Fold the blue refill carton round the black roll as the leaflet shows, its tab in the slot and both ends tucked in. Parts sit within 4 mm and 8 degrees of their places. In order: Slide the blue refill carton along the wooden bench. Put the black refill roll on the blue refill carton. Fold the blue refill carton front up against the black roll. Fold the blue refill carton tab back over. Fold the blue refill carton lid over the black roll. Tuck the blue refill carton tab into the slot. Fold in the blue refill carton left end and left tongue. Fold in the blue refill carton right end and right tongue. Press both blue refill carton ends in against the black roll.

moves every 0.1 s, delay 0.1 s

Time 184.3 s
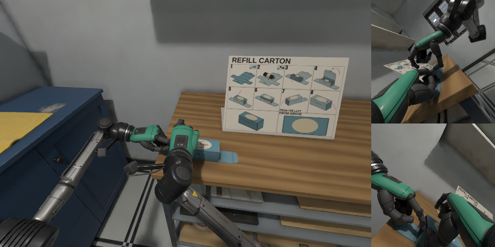C538 R494590342507577564509436576033t515514610i515580611m506544574r490540566l479539560e556601250 L480606344560580497420560504000t533422595i534391621m506459564r490462559l478463555e419589270

Li495499500
hold
hold
hold
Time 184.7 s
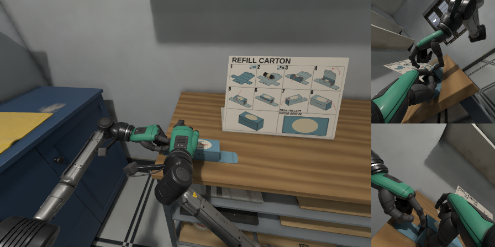C538 R494590342507577564509436576034t515513610i515580611m506544574r490540566l479539560e556601250 L480606344560580497420560504000t533422595i529390621m506459564r490462559l478463555e419589270

hold
R499499499
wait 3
R507492495502497499500t500495507i500506508 L496499501
R514484489503493499500t500491512i500511514 L491497503500500501500
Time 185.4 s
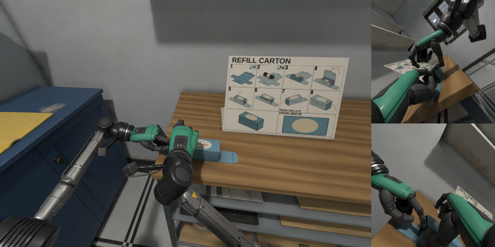C538 R494589341507577564508436576034t515513610i515581611m506544574r490540566l479539560e557601249 L480606344560580497420560504000t533422595i529390621m506459564r490462559l478463555e419589270

R517482487503491500500t497487513i500512513 L488491503500495506500
R518484489502491500500t501491508i500507506 L488485502500490511500
R519486493502491500500t503495503i500503501e532496496 L489483501500488513500
R519487497502491500500t502498500 L491484502499487513500
